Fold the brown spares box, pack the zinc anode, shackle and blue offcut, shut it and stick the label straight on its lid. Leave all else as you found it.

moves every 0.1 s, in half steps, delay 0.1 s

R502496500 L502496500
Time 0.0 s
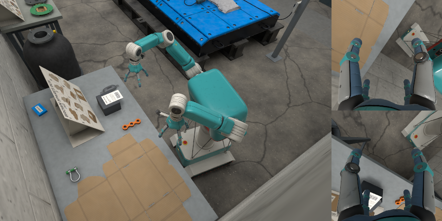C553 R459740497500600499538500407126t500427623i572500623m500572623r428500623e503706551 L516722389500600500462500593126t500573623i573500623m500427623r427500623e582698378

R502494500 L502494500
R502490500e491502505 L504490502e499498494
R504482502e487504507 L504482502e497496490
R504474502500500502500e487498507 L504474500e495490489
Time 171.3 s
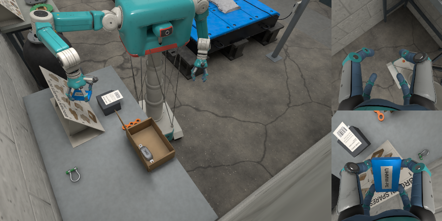C553 R408697420499600494428494431075t500455623i543500623m500544623r456500623e359647476 L559740498496587450425465444074t500543623i544500623m500457623r457500623e574734583

R603516514500476500500m496460485
R601518514500476498500m496460485
R601520514500476498500m496460485
R601520514500476500500m496460485
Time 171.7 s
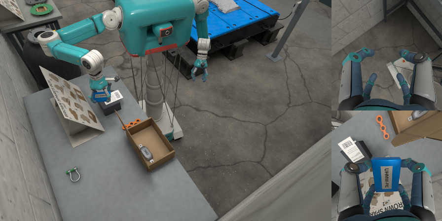C553 R428701422500600493440495420075t500455623i543500623m500544623r456500623e366659466 L559740498496587450425464444074t500543623i544500623m500457623r457500623e574734583

R602522510500474500500m496460485r542500484e572540443
R598532502500474498500m496460485e571534451
R591540491500476498500m496460485r541500484
R584550480500480498500m496460485
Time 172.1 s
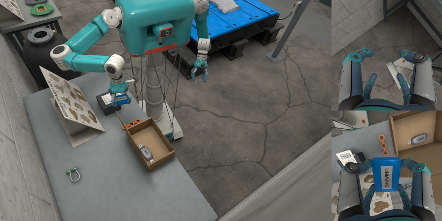C553 R450708423501600494457495410075t500455623i543500623m500544623r456500623e382669453 L559740498496587450425464444074t500543623i544500623m500457623r457500623e574734583

R577558469498484500500m496460485
R568564460498486500500i463500487m496460485
R561568456500486498500m496460485
R557570453500488498500m496460485
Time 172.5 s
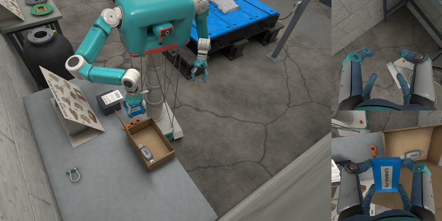C553 R468724414502600494470495405075t500455623i543500623m500544623r456500623e402680446 L559740498496587450425464444074t500543623i544500623m500457623r457500623e574734583

R553568453498488500500m496460485
R548560457498488500500m496460485
R540550464498490498500m496460485
R520528480m495460485
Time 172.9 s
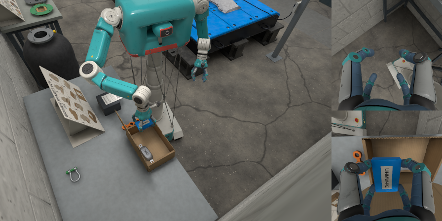C553 R479738404502600495478495403075t500455623i543500623m500544623r456500623e416685445 L559740498496587450425464444074t500543623i544500623m500457623r457500623e574734583

R505506492i463500488m495460485
Rm495460485
R498496502m495460485
R498502502m495460485
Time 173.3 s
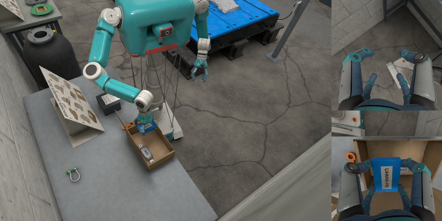C553 R480739403503600494478495403075t500455623i543500623m500544623r456500623e417685445 L559740498496587450425464444074t500543623i544500623m500457623r457500623e574734583

R499526506m495460485
R499552510m495460485
R499574510m495460485
R499584508m495460485
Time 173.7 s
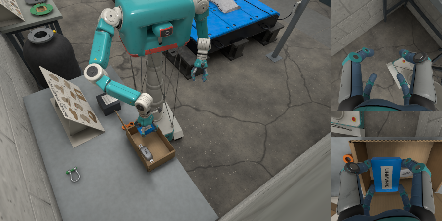C553 R480750404503600494478495403075t500455623i543500623m500544623r456500623e418691447 L559740498496587450425464444074t500543623i544500623m500457623r457500623e574734583

R499580506m495460485
R500568502i464500488m495460485
R500550500m495460485
R500534502m495460485e512508503
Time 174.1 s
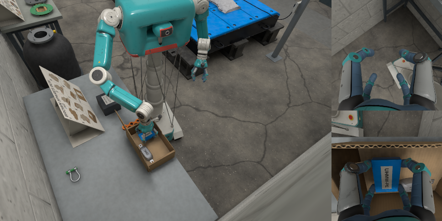C553 R480765405503600494478495403075t500455623i543500623m500544623r456500623e420696450 L559740498496587450425464444074t500543623i544500623m500457623r457500623e574734583

R500516502m495460485
R500502502m495460485
Rm495460485
Rm495460485
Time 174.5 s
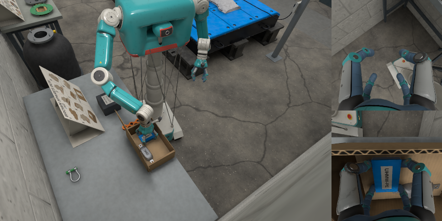C553 R480768405503600494478494403075t500455623i543500623m500544623r456500623e422697450 L559740498496587450425464444074t500543623i544500623m500457623r457500623e574734583

Rt500519496i472500493m498468491r532500490
Rt500507500i490500499m498489499r512500499
R498498500500500500500t500499500i501500500m500501500r499500500
Rt500498500i502500500m500502500r498500500
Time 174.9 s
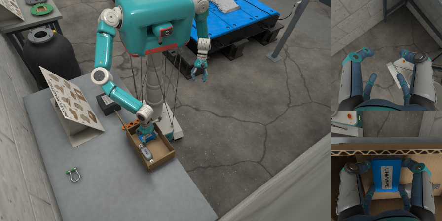C553 R480768405502600494478494403077t500454623i545500623m500545623r455500623e422697450 L559740498496587450425464444074t500543623i544500623m500457623r457500623e574734583

Rt500497500i503500500m500503500r497500500
Rt500496500i503500500m500503500r497500500
Rt500495500i505500500m500505500r495500500
Ri505500500r495500500
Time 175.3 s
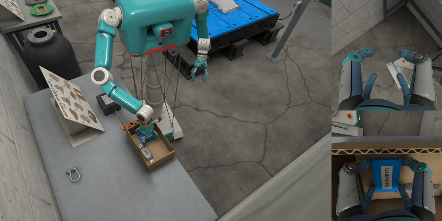C553 R480768405502600494478495403084t500451623i547500623m500548623r452500623e422697450 L559740498496587450425464444074t500543623i544500623m500457623r457500623e574734583

Rt500499500i503500500r495500500
Rt500501500i501500500m500501500
hold
R500496502r498500501
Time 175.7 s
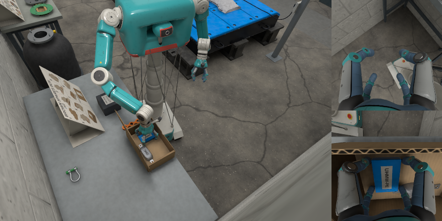C553 R480768405503600494478495403089t500449623i551500623m500551623r448500623e422697450 L559740498496587450425464444074t500543623i544500623m500457623r457500623e574734583

R500492502r499500501
R500472502r501500500
R500446500r503500500
R500426500
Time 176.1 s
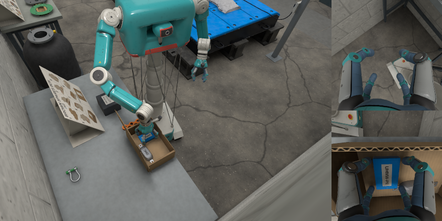C553 R480764405503600494478495403088t500449623i551500623m500551623r448500623e421697450 L559740498496587450425464444074t500543623i544500623m500457623r457500623e574734583

R500414502
R493412505502504500500
R485412513502508500500
R473412526502514502500
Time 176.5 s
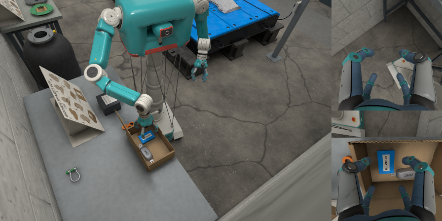C553 R479746406503600494476495403088t500449623i551500623m500551623r449500623e416690447 L559740498496587450425464444074t500543623i544500623m500457623r457500623e574734583

R462412535504520502500
R458412538506522501500e450464497
R458414540506522501500
R454416538506524503500
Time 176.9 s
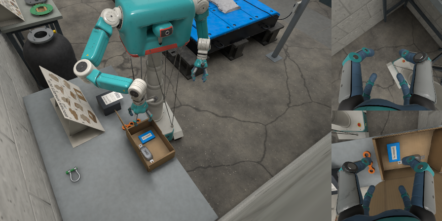C553 R471727413501600496462497407088t500449623i551500623m500551623r449500623e406683446 L559740498496587450425465444074t500543623i544500623m500457623r457500623e574734583

R448418535506524503500t500496500i503500500m500503500r496500500e449446503
R437426532504528500500e439440510
R423436527504532500500t500497500i503500500r497500500e428438521
R414450520504534500500e420440532
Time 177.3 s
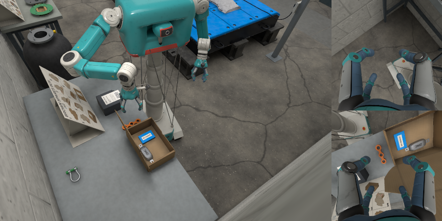C553 R456709421500600499442500419094t500446623i553500623m500553623r446500623e390669449 L559740498496587450425464444074t500543623i544500623m500457623r457500623e574734584

R408458511502538500500e420446542
R405468507500538500500
R401472504500536500500
R399474504502536500500
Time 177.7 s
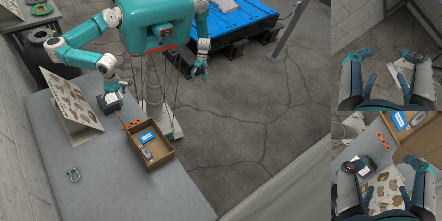C553 R435701423501600499421500439094t500446623i554500623m500554623r446500623e372657460 L559740498496587450425464444074t500543623i544500623m500457623r457500623e574734583

R399474506502536502500
R401474504500536502500
R401474504500536500500
R399474504500538500500
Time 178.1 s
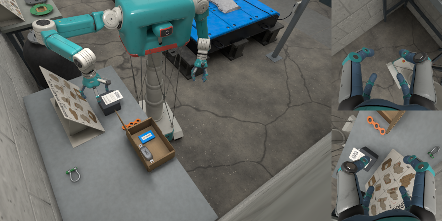C553 R413696424500600500407500463094t500446623i554500623m500554623r446500623e361643475 L559740498496587450425464444074t500543623i544500623m500457623r457500623e574734583

R399474504500538500500
R401474504502536500500
R399474504502536500500
R399474504500536502500
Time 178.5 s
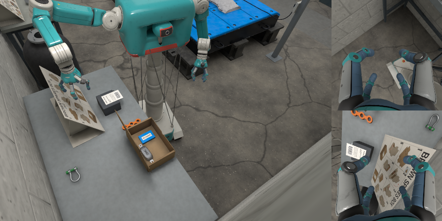C553 R391691425500600500400501490094t500446623i554500623m500554623r446500623e360625489 L559740498496587450425464444074t500543623i544500623m500457623r457500623e574734583

R401474504500536502500e506460539
R407476505500534500500
R417478502500530500500
R452486501500518502500
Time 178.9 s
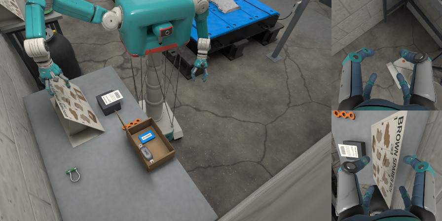C553 R372686426500600500401501513094t500446623i554500623m500554623r446500623e361618495 L559740498496587450425464444074t500543623i544500623m500457623r457500623e574734583

hold
R500498502
hold
hold
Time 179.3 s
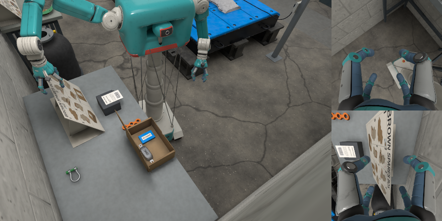C553 R368685426500600500402500518094t500446623i554500623m500554623r446500623e362617497 L559740498496587450425464444074t500543623i544500623m500457623r457500623e574734583

B506500504
B517500512
B528501522
R507500487 B538501531
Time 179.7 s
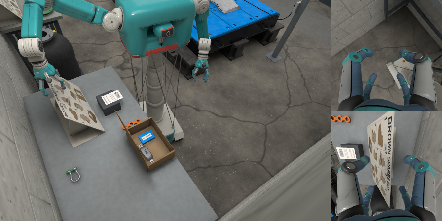C553 R372685420500600499401500517094t500446623i554500623m500554623r446500623e364617492 L561739496497586450426464443074t500543623i544500623m500457623r457500623e576734581

B548500537
L500498500 B556501543
R502500498 B560502548
B562503550
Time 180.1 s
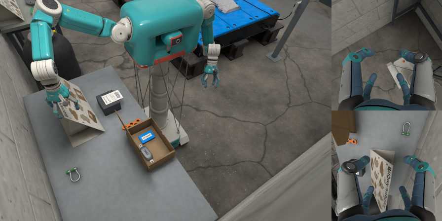C553 R398685388500600499400500506094t500446623i554500623m500554623r446500623e380617462 L578740484502587450433465435074t500543623i544500623m500457623r457500623e582734572

B563503551
L500498502 B561504546
B557505539
B550505530
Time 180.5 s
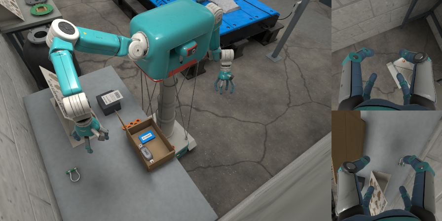C553 R436686351500600500400500491094t500446623i554500623m500554623r446500623e406618422 L599740474510587451444465426074t500543623i544500623m500457623r457500623e590734561

R498496504 B541506519
L496496502 B531507508
R493496505 B520508495
B509508483
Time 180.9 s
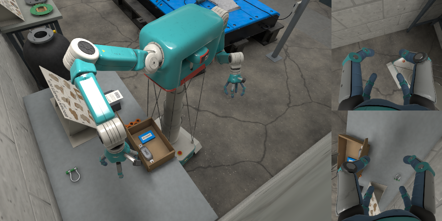C553 R463686331499600500402499481094t500446623i554500623m500554623r446500623e430617395 L613740468514587453451465420074t500543623i544500623m500457623r457500623e596734554

B508508476
R493496507 B517507473
R504500496 L505500494 B527506457
R509502489 B537504434
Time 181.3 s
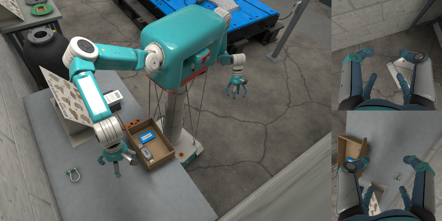C553 R460685331500600499401500484094t500446623i554500623m500554623r446500623e431617394 L615739464514586452449464422074t500543623i544500623m500457623r457500623e600734550

R498500496 L503500494 B545503417
B551500409
B556496409
B558496410
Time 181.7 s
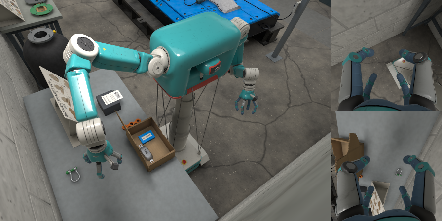C553 R445685332500600499400500503094t500446623i554500623m500554623r446500623e428617398 L622740433504586450435464433074t500543623i544500623m500457623r457500623e621734523

L499498492 B557497414
B555495415
B548493431
L496498502 B541491452
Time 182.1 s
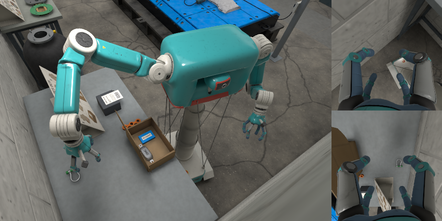C553 R426685337499600500404499526094t500446623i554500623m500554623r446500623e425617407 L622740393492587451421464450074t500543623i544500623m500457623r457500623e642734481

R496500498 B532491469
B521490489
R504496504 L503496508
hold
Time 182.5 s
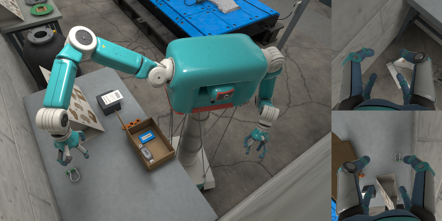C553 R417685341499600500407499538094t500446623i554500623m500554623r446500623e425617413 L618740373486587452416464460074t500543623i544500623m500457623r457500623e650734454

hold
R500496504
hold
hold
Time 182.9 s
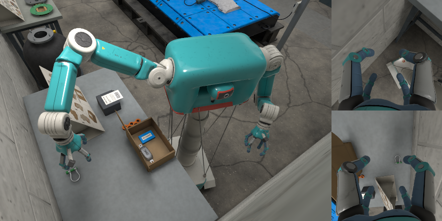C553 R420685338499600500406500535094t500446623i554500623m500554623r446500623e425617408 L620740376488587452417464458074t500543623i544500623m500457623r457500623e650734457

hold
hold
hold
hold
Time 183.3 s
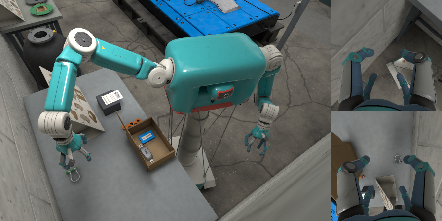C553 R420685338500600500406500535094t500446623i554500623m500554623r446500623e425617409 L620740377488587452417464458074t500543623i544500623m500457623r457500623e650734458

R483522506500498500500 B500500500
R464550515500496500500
R452566521500494500500
R448576517500492500500
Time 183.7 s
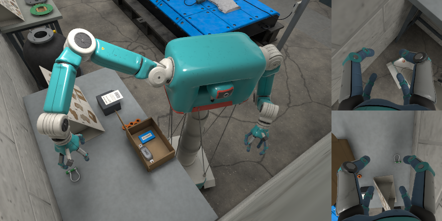C553 R414693341500600500406500533094t500446623i554500623m500554623r446500623e425618409 L619740378488587451417464458074t500543623i544500623m500457623r457500623e650734458

R448580515500490500500
R448582521500492500500
R452582521500492500500
R456586520500492500500
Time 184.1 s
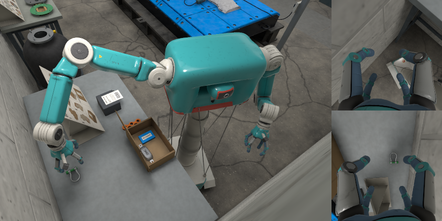C553 R403711344500600500404500527094t500446623i554500623m500554623r446500623e422623406 L620740377488587452417464458074t500543623i544500623m500457623r457500623e650734458

R460590514500494500500
R467590511498494500500
R473592511498494500500
R477592510500494500500
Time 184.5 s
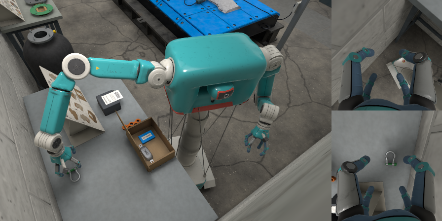C553 R394734347500600500402501521094t500446623i554500623m500554623r446500623e418637399 L620740377488587452417464458074t500543623i544500623m500457623r457500623e650734458

R481580508500496502500
R487562505500496502500
R494534503
R498510502
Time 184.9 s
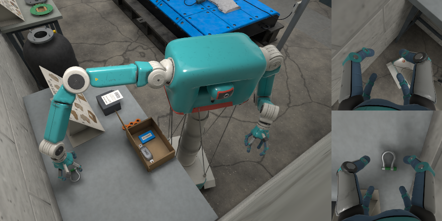C553 R391748348500600500402500518094t500446623i554500623m500554623r446500623e417646396 L620740376488587452417464458074t500543623i544500623m500457623r457500623e650734458

hold
hold
R496524500500504500500t500497500i503500500m500503500r497500500
R492552497500508500500t500496500i504500500m500504500r496500500
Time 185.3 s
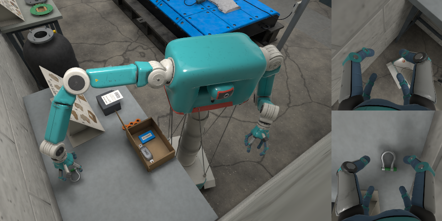C553 R391749348500600500402500519095t500446623i554500623m500554623r446500623e417647396 L620740377488587452417464458074t500543623i544500623m500457623r457500623e650734458

R492562497500508500500i504500500m500504500
R494554497498506500500
R498546500
R500540502
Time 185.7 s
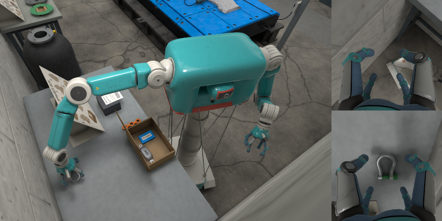C553 R389762347500600500403500524102t500442623i558500623m500558623r443500624e417658393 L620740376488587452417464458074t500543623i544500623m500457623r457500623e650734458

R498536500
R498532500
R500520502
R502508502
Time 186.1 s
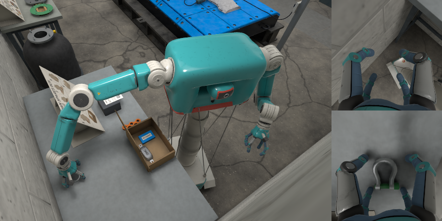C553 R389769347500600499403500524103t500442623i558500623m500558623r442500623e418666391 L620740377487587452417464458074t500543623i544500623m500457623r457500623e650734458

Rt500511500i491500500m500491500r507500500
Rt500515500i488500500m500487500r512500500
Ri487500500
Rt500506500i487500500m500487500r513500500
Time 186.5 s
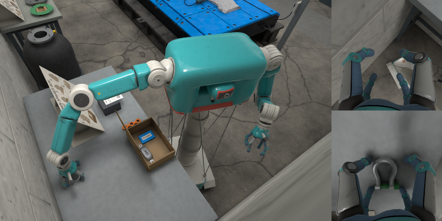C553 R389769347500600499403500524087t500452623i553500623m500552623r447500623e418666391 L620740377487587452417464458074t500543623i544500623m500457623r457500623e650734458

Ri487500500m500487500r513500500
Rt500490500i487500500m500487500r513500500
Ri488500501m500500501r508500501
Ri488500500r499500500
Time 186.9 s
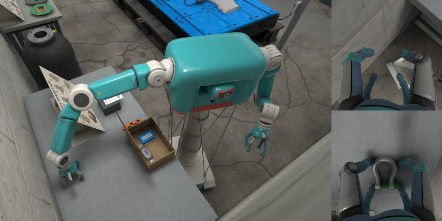C553 R389769347499600499403499524081t500450623i541500623m500545623r455500623e418666391 L620740377487587452417464458074t500543623i544500623m500457623r457500623e650734458

Ri488500500m500503500
Ri488500500r499500500
Rt500508500i495500499m500493500r507500500
Rt500517500i486500496m500482498r519500498
